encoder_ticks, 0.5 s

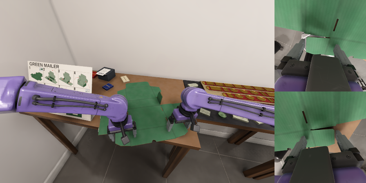R joints 131 63 54 124 -44 -96 76, 414 -232 22, 0 4 -100, 12 -99 -4, 94. L joints 142 21 51 120 -31 -66 94, 380 48 23, 0 -4 -100, 12 -99 4, 94. Torso joints 567. Base. Camera 136 -5 495, 78 -4 -63, -5 -100 0
3544,2761,2657,3459,1546,961,2916,94,3659,2283,2624,3411,1690,1297,3123,94,567,0,0,2048

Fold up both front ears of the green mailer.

3563,2786,2687,3441,1632,974,2873,94,3669,2346,2654,3419,1705,1330,3088,94,567,0,0,2048
